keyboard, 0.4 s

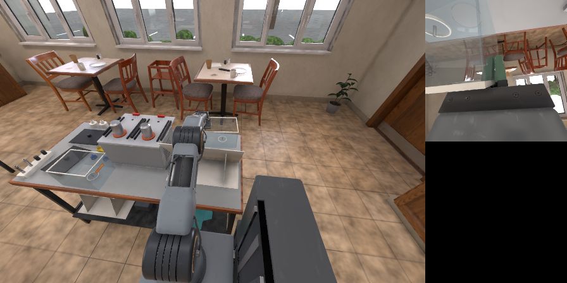R -57 631 815, 1 81 59, -100 0 3, 3. Base. Head -83 43. Camera 1529, 0 68 73, 100 0 0

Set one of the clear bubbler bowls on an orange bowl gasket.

> a52 r84 s31 k2 q13 x3
